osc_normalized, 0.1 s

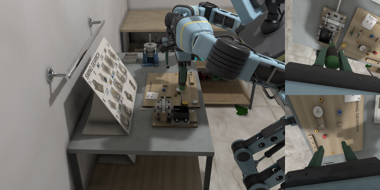R 482 -269 126, 0 0 -100, 100 -6 0, 52. L 472 21 189, -1 1 -100, 4 -100 -1, 33. Base. Camera 596 1053 721, 3 -86 -51, -100 -1 -3

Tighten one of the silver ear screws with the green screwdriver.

[0.000, 0.000, 0.000, 0.000, 0.000, 0.000, 0.06, -0.003, -0.002, 0.000, 0.006, -0.005, -0.342, 1.00, 0.000, 0.000, 0.000]
